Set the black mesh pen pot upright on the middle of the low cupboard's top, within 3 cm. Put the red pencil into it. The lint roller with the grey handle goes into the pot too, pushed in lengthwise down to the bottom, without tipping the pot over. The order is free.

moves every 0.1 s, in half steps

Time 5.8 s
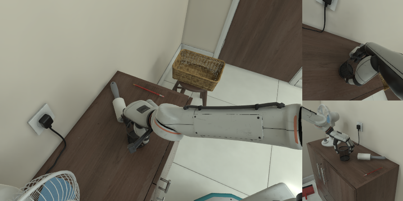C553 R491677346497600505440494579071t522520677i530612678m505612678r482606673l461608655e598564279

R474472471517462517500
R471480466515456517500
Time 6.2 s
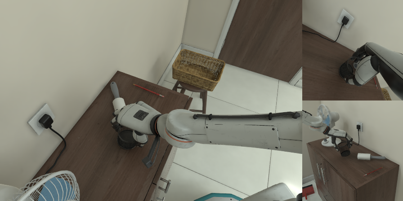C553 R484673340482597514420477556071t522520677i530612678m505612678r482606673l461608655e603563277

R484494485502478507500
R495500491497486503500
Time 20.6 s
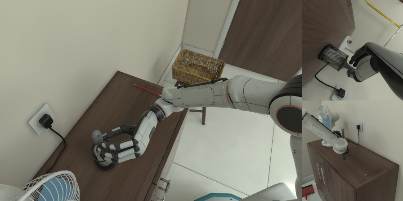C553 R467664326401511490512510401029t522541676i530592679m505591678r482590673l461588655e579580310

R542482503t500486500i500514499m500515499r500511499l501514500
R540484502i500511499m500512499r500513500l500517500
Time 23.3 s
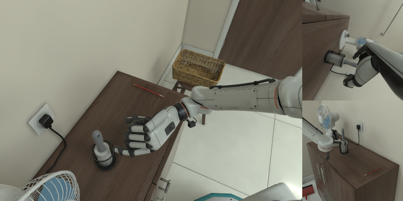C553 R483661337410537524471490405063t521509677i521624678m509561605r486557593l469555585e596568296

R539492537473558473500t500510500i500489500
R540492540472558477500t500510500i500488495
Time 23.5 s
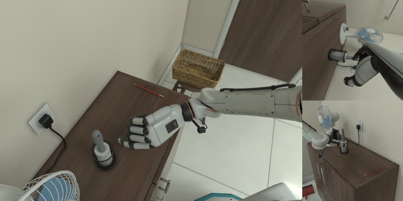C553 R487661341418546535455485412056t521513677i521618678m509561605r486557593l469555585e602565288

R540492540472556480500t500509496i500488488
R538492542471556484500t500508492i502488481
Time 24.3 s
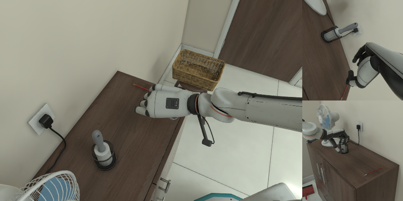C553 R506663363474582551404472496018t524537655i525592657m509561605r486557593l469555585e614562272

R513512554473556499500t501508499
R506518559473558499500t500503500
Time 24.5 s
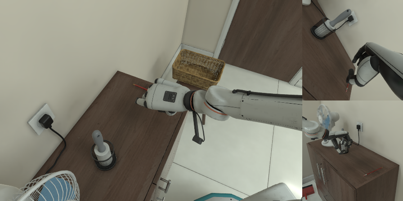C553 R507665369485588546406473520014t524541655i525590657m509562605r486557593l469555585e613562274

R503522562473560499500
R502524561473562501500t500502500
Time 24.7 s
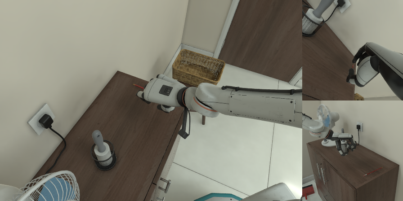C553 R508670375495593537413477544013t524542655i525590657m509562605r486557593l469555585e608562278

R502520564476562504500t500500499i500497499l501500499
R503516567479562504500t501504498i501493498m500500497r500501497l501501497
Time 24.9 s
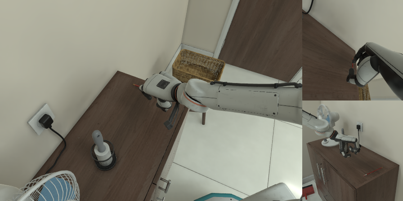C553 R509673381501596528426482565011t524543654i525589656m509562605r486557593l470555585e603563283

R504520565482566503500t500501500i500499500m500500501r500500501l501500499
R502524564483568505500i499502501m500500501r500500501l500500501
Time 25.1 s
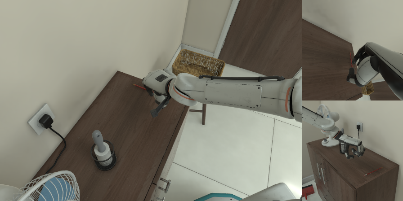C553 R510676387506598519446487583009t525544654i525587656m509562604r486557593l470555584e597566288

R502526564488570506500m500500502
R505528563489570507500
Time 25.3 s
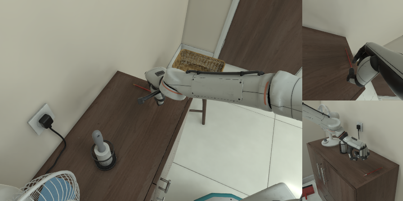C553 R510679394507599511470492595010t524544654i525589657m509562605r486557594l469555585e590569294

R506530562491570508500
R506530559494570508500l501500500
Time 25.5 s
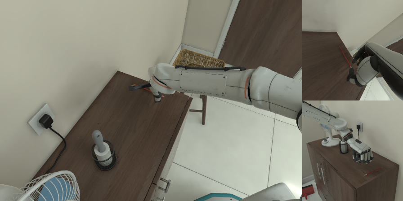C553 R511682400506600505497496600010t524544654i525589657m509562605r486557594l469555585e584573300

R506528556495568509500
R506524546496560507500
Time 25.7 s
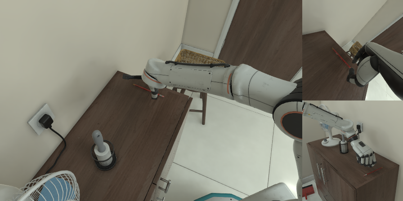C553 R511685405503600501522499597010t524544654i525589657m509562605r486557594l470555585e578578306

R507520536499548504500
R504514527502534504500
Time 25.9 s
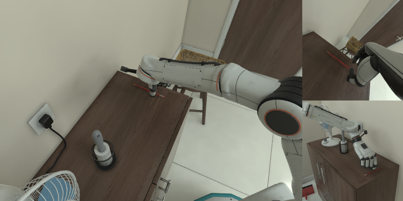C553 R512688409501600500539500592010t524544654i525589657m509562605r486557594l470555585e574583310

R502508517502520504500
R502502507
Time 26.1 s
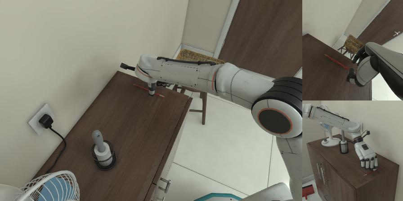C553 R512688411499600500544500590010t524544654i525589657m509562605r486557594l470555585e573586312

R502500501500502500500
hold
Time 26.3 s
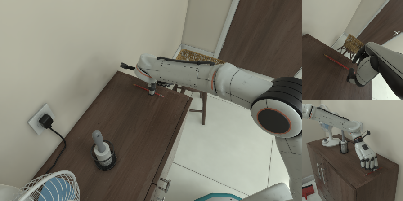C553 R512689411499600500545500589010t524544654i525589657m509562605r486557594l470555585e572586312

hold
R501506498
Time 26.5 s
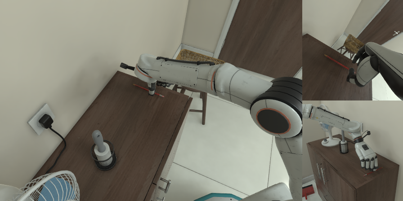C553 R512689411499600500545500589010t524544654i525589657m509562605r486557594l470555585e572586312

R503516500
R502530501
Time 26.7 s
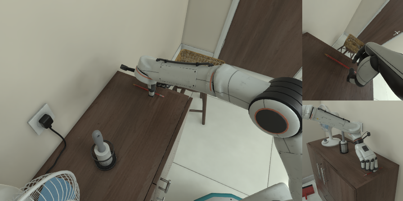C553 R512691411500600500545500589010t524544654i525589657m509562605r486557594l470555585e572587313

R502538501
R501538498
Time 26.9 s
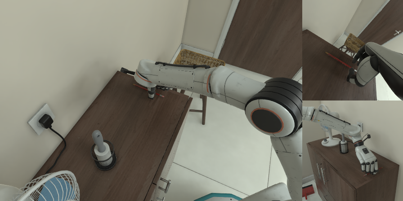C553 R512696411500600500545500589010t524544654i525589657m509562605r486557594l470555585e571588314

R501530498
R501518498
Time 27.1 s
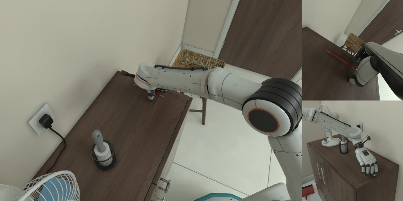C553 R511699411500600500545500589010t524544654i525589657m509562605r486557594l470555585e570589315

R503510500
hold
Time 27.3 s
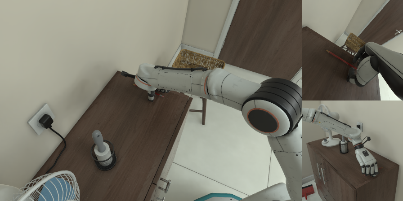C553 R512699411499600501545500589010t524544654i525589656m509562605r486557594l470555585e569590315

hold
R503504497
hold
Rt500503500i500499501
Rt500505500i500496501
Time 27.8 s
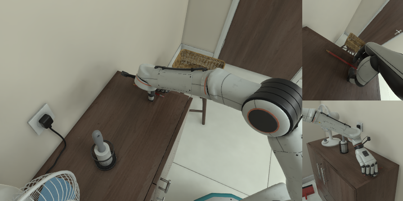C553 R512700411499600501545500589009t524544654i525589656m509562605r486557594l470555585e570590315

hold
Rt500503500i500496501
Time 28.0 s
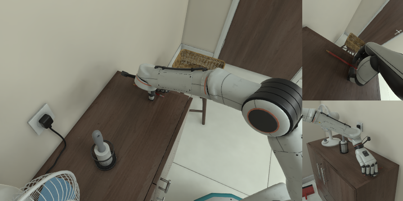C553 R512699411499600501545500589004t524548654i525586656m509562605r486557594l470555585e570590315

Rt500502500i500496501
Rt500502500i500496501
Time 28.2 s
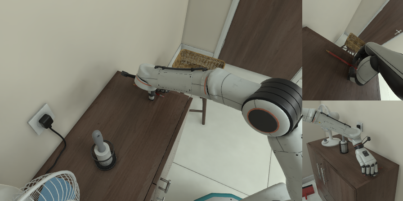C553 R512699411499600501545500589003t524549655i525585656m509562605r486557594l470555585e570590315

Rt500503500i500496501
Rt500503500i500496501
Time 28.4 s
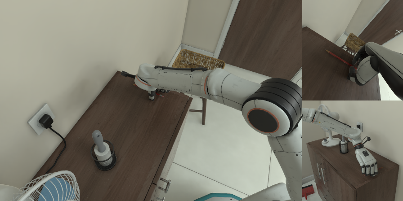C553 R512699411499600501545500589000t524551655i526582656m509562605r486557594l470555585e570590315

Rt500504500i500496501
Rt500504500i500496501
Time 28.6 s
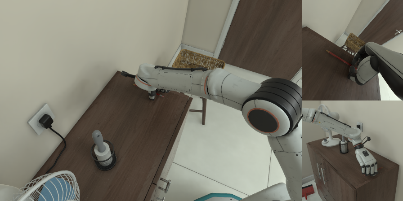C553 R512699411499600501545500589000t524553655i526580656m509561605r486557594l470555585e570590315

Rt500504500i500496501
Rt500504500i501496501
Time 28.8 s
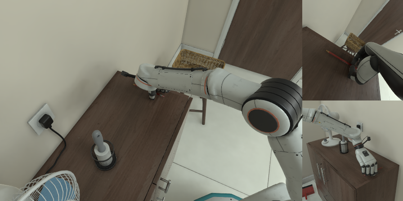C553 R512699411499600501545500589000t524555655i526578656m509561605r486557594l470555585e570590315

Rt500500499i500500501
Rt500502498i500498499m500500498r500500498l500500498
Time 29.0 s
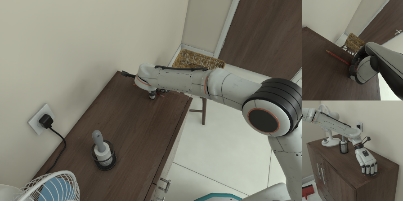C553 R512699411499600501545500589000t524555655i527577657m509561605r486557594l470555585e570590315

Ri500498498m500500495r500500496l501500496
R503500497t500503499i500497499r500500496
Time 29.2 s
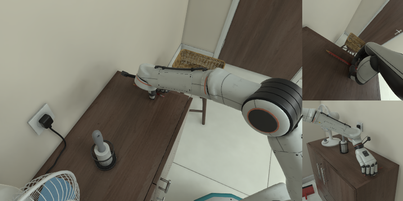C553 R512700411499600501545500589000t524555654i526577656m509562603r486557592l470555583e570590315

R503494497m500500495r500500496l501501496
R503482497m500500496r500500496l501501496
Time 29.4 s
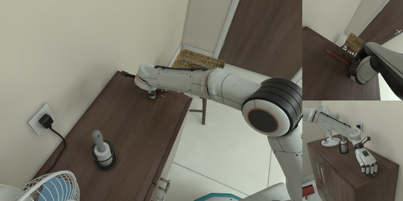C553 R512699411499600500545500589000t524555654i526577656m509562600r486557589l470556581e570590315

R501468498t501503499m500500496r500501496
R503450500m500500496r500501496l500501497
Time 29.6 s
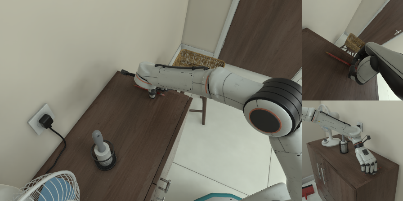C553 R511696411499600500545500589000t524556654i526576656m509562597r486557586l470556578e570589314

R503442500m500500496r500501497l500501497
R503446500
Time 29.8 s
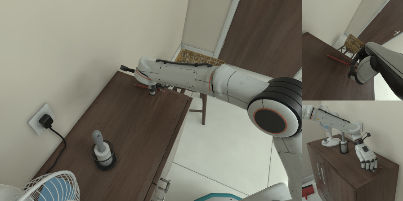C553 R512690411499600500545500589000t525556654i526576656m509562594r486558584l470557576e572587313

R501462498t500503499m500501497r500502498l500501498
R503482500
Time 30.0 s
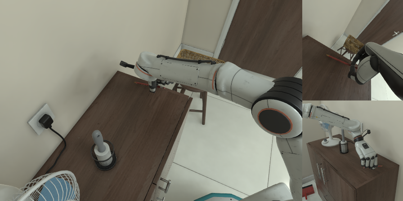C553 R512686411499600500545500589000t525556654i526576656m509562593r486558583l470558575e573585312

R503494500
Ri500496498r499501499
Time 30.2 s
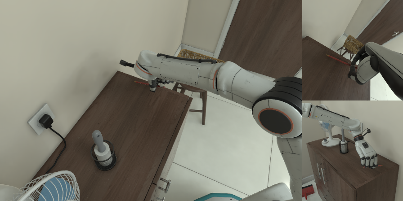C553 R512685411499600500545500589000t525556654i526576656m509563591r486559582l469558574e573585312

hold
R503498497
R502492488499504504500
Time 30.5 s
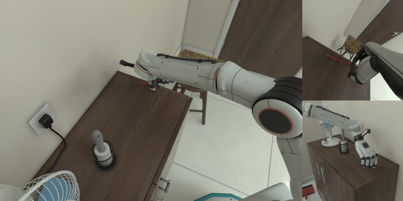C553 R512685411499600500545500589000t525556655i526576656m509563591r486560582l469558574e573585312

R502486478497510510500
R503476464490518518500
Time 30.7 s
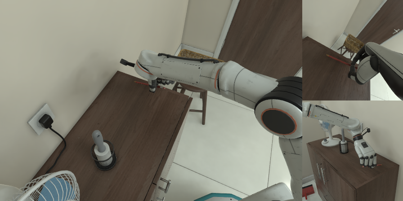C553 R511684409496600499548503588000t525556655i526576656m509563591r486560582l469558574e574584311

R504470451487526525500
R505460434482534532500
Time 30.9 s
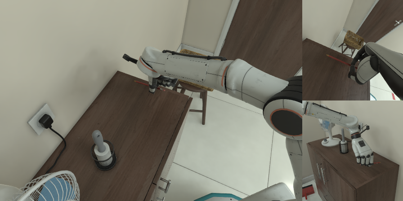C553 R511681403486599496555511583000t525556655i526576656m509563591r486560582l469558574e577581308

R503454417476542539500
R504450410472546541500
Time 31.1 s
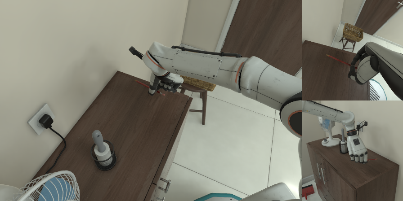C553 R510676394470595491565527571000t525556655i526576656m509563591r486560582l469558574e582576304

R503450407469548542500
R503448404466548539500
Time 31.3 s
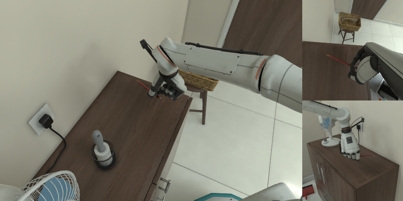C553 R509670383453588488571545555000t525556655i526576656m509563591r486560582l469558574e589571298

R502450403462546537500
R500450402461546535500
